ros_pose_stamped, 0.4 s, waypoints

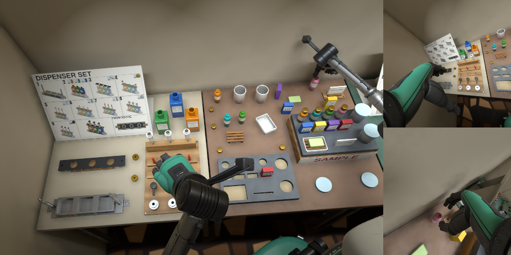R 623 -540 117, 10 1 -99, 2 -100 -1, 42, tips 15 19 124, 24 75 125, 7 76 125, -10 40 66, -21 39 59. L 427 222 426, 0 1 -100, -100 0 0, 96, tips 15 12 123, 21 -106 124, 4 -106 125, -13 -107 122, -28 -104 102. Base. Camera 216 294 1056, 45 -22 -87, -53 -84 -6
right_pose: {position: {x: 0.6232, y: -0.5400, z: 0.1174}, orientation: {x: -0.999, y: -0.010, z: -0.050, w: 0.006}}
right_gripper: {position: 0.0421}
right_thumb: {thumb_x: 0.0154, thumb_y: 0.0185, thumb_z: 0.1237}
right_index: {index_x: 0.0241, index_y: 0.0755, index_z: 0.1251}
right_middle: {middle_x: 0.0065, middle_y: 0.0758, middle_z: 0.1250}
right_ring: {ring_x: -0.0098, ring_y: 0.0402, ring_z: 0.0657}
right_little: {little_x: -0.0211, little_y: 0.0388, little_z: 0.0594}
left_pose: {position: {x: 0.4271, y: 0.2225, z: 0.4260}, orientation: {x: -0.707, y: 0.707, z: 0.001, w: 0.003}}
left_gripper: {position: 0.0960}
left_thumb: {thumb_x: 0.0151, thumb_y: 0.0120, thumb_z: 0.1231}
left_index: {index_x: 0.0211, index_y: -0.1057, index_z: 0.1242}
left_middle: {middle_x: 0.0040, middle_y: -0.1062, middle_z: 0.1253}
left_ring: {ring_x: -0.0125, ring_y: -0.1069, ring_z: 0.1215}
left_little: {little_x: -0.0281, little_y: -0.1044, little_z: 0.1022}
base: {forward: 0.0000, left: 0.0000, turn_left: 0.000}

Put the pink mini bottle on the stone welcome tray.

right_pose: {position: {x: 0.6253, y: -0.5392, z: 0.1000}, orientation: {x: -0.999, y: -0.010, z: -0.054, w: 0.003}}
right_gripper: {position: 0.0419}
right_thumb: {thumb_x: 0.0154, thumb_y: 0.0186, thumb_z: 0.1237}
right_middle: {middle_x: 0.0065, middle_y: 0.0748, middle_z: 0.1250}
right_ring: {ring_x: -0.0099, ring_y: 0.0401, ring_z: 0.0657}
right_little: {little_x: -0.0214, little_y: 0.0396, little_z: 0.0589}
left_pose: {position: {x: 0.4266, y: 0.2225, z: 0.4262}, orientation: {x: -0.707, y: 0.707, z: 0.001, w: 0.003}}
